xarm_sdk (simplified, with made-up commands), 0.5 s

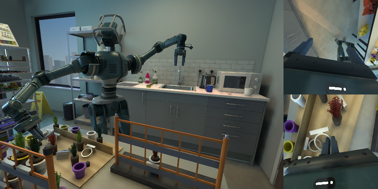R 191 -559 80, 38 43 -82, 71 -71 -4, 6. L 419 405 485, 0 0 -100, 0 -100 0, 110. Base. Camera 1038 -670 482, -68 70 -22, 71 70 3
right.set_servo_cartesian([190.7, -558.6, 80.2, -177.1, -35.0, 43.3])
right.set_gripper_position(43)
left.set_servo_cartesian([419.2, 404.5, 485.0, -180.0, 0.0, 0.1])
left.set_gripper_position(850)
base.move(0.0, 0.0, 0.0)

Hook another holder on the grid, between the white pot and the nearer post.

right.set_servo_cartesian([244.1, -468.0, 163.4, -169.0, -24.1, 17.7])
right.set_gripper_position(0)
left.set_servo_cartesian([419.2, 404.8, 485.3, -180.0, 0.0, 0.1])
base.move(0.0, 0.1, 0.0)
